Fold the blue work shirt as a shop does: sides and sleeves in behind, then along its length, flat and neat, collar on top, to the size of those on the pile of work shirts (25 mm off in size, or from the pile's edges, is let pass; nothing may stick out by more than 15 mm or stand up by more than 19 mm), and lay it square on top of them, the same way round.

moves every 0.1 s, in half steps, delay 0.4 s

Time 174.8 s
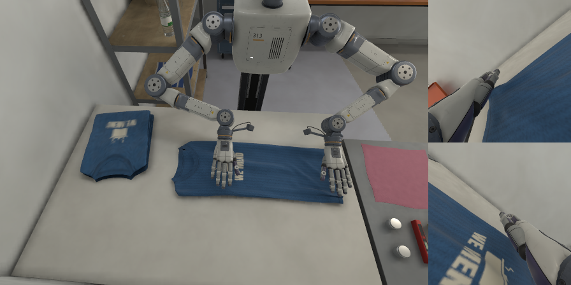C558 R510708338497590457494457410029t555604574i527643596m504653602r482645598l461622585e437665417 L609712333497590457506543590029t555396574i527356597m504347602r482355598l460377585e679654419

R510534500 L498522487498500500500
R508534500 L498520487
R504528499 L500516490
R502524500e504504499 L500512492
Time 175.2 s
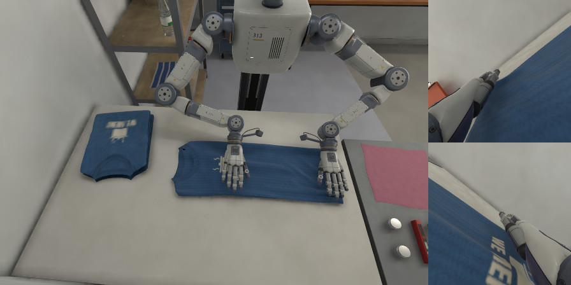C558 R520715336497586450494450414029t556604574i527643596m504653602r482645598l461622585e447673414 L609720330497586449506551586029t555396574i527356597m504347602r482355598l460377585e676660419

hold
R500504500
hold
L500500500
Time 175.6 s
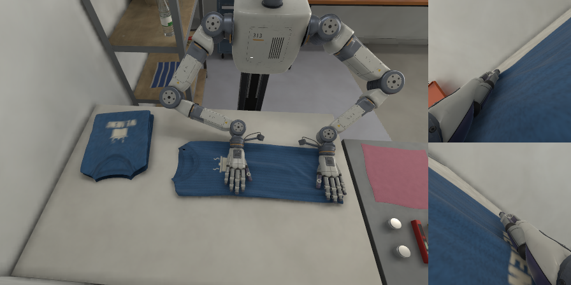C558 R521721336496586449494449414029t556604574i527643596m504653602r482645598l461622585e449676415 L608724328497586449506551586029t555396574i527356597m504347602r482355598l460377585e674662418

L500502500
R500508500 L500508500
R500516500 L500514500502500500500
R500518500502500498500 L500518500
R500518500 L500518500502500500500
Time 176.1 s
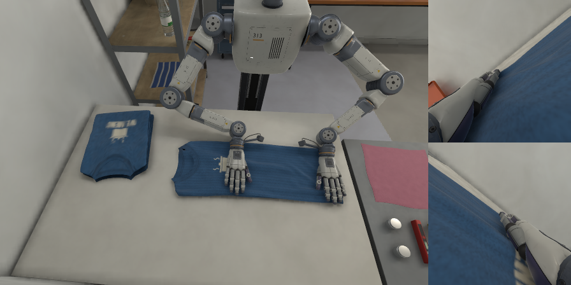C558 R522723336497586449494449414029t556604574i527643596m504653602r482645598l461622585e449676414 L608724327497586449506551586029t555396574i527356597m504347602r482355598l460377585e674663418

R500516500502500500500 L500516500
R500514500 L500516500
R500514498
L500512498t501501501
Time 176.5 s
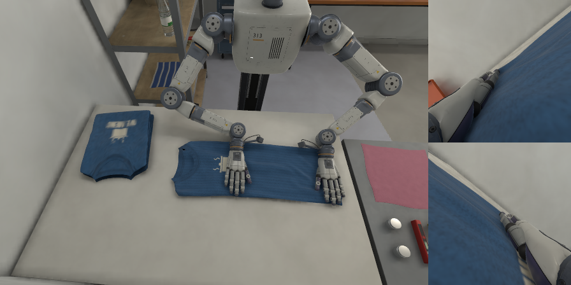C558 R521727336497586450494450414029t555604574i527643596m504653602r482645598l461622585e450677415 L608727327497587450506550586029t555396574i527356597m504347602r482355598l460377585e673664418

Li500501501
L500512498
R500514498 L500514498
hold
